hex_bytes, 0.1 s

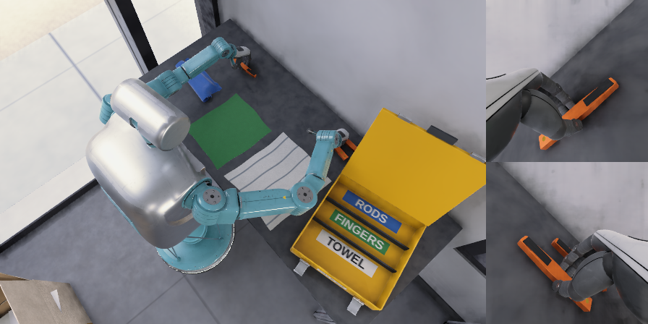R 343 1321 629, 2 100 -3, 79 0 61, 17, tips 16 30 124, 20 62 125, 4 61 126. L -54 1322 1069, 1 100 1, -74 2 -68, 17, tips 16 -28 124, 21 -60 125, 4 -60 125. Base. Camera 1339, -4 92 39, 100 4 0

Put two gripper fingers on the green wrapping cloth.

7FE8007C3800800800FA48008008008008008008008008007FD8047BF800800800FA5800800800800800800800800800800800800
